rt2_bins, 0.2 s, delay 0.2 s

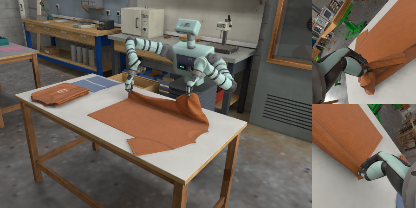R 593 -181 871, -22 0 -98, 98 0 -22, 0, tips 14 34 103, 18 48 105, 3 46 104. L 591 307 970, -6 -1 -100, -100 -4 6, 0, tips 14 -35 103, 18 -47 104, 4 -45 103. Base. Camera 1951 1064 1575, -73 -55 -40, -61 79 3

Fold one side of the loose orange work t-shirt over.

0 128 128 128 128 128 128 255 128 128 128 128 128 128 128 128 128 128 128 129 128 128 128 255 128 128 128 128 128 128 128 128 128 128 128 128
